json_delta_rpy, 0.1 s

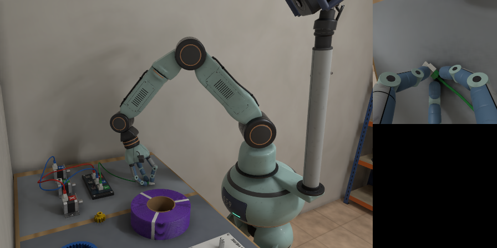R 323 -181 18, -32 24 -92, 74 -55 -39, 17, tips 0 -17 147, 14 8 146, -14 8 146. Base. Camera 717 724 552, -50 -82 -29, -86 51 6

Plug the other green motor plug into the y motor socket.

{"arm": {"position": {"x": 0.7, "y": -1.1, "z": 0.1}, "rotation": {"roll": 1.5, "pitch": 2.0, "yaw": -2.1}, "grip": 0.03, "thumb": {"thumb_x": 0.0, "thumb_y": 10.1, "thumb_z": -6.0}, "index": {"index_x": -10.2, "index_y": -5.1, "index_z": -9.1}, "middle": {"middle_x": 10.1, "middle_y": -6.0, "middle_z": -9.2}}}
